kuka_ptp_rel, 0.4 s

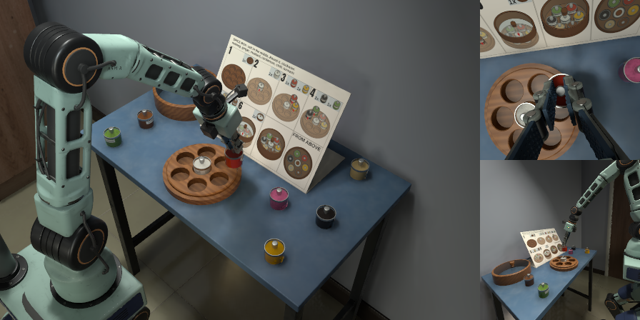R joints -14 10 -12 122 10 25 -13, 521 30 147, 40 5 -92, 12 -99 0, 14. Torso joints 290. Base. Camera -178 -636 1053, 52 48 -71, 68 -74 0

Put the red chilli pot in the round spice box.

PTP_REL {A1 -6.40, A2 4.92, A3 -1.02, A4 -1.99, A5 1.24, A6 -2.53, A7 1.08}
GRIP(0.0)
